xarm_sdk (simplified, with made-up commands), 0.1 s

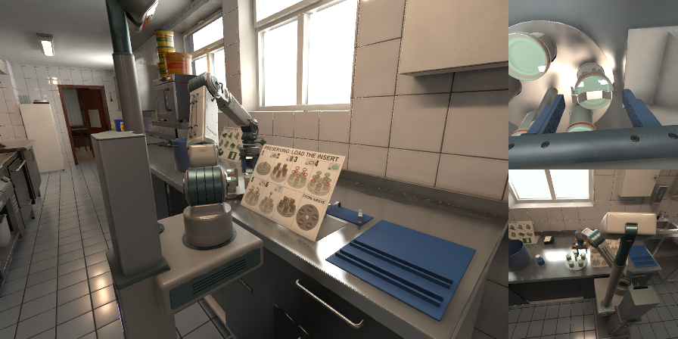R 456 318 124, -11 -8 -99, 3 -100 8, 78. Base. Camera -233 -610 429, 59 76 -25, 78 -62 -3
arm.set_servo_cartesian([456.0, 318.4, 124.5, 175.3, 6.5, 1.3])
arm.set_gripper_position(601)
base.move(0.0, 0.0, 0.0)

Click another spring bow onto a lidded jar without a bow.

arm.set_servo_cartesian([472.3, 320.2, 158.4, 175.8, 6.4, 5.8])
arm.set_gripper_position(624)
base.move(0.0, 0.1, 0.0)
